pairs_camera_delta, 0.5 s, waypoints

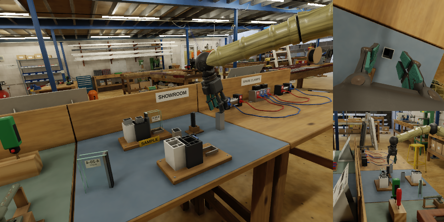R 257 -22 825, 38 83 41, 49 19 -85, 57. Camera 350, -9 -96 -27

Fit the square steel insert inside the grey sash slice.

position x=+8 y=+26 z=+12
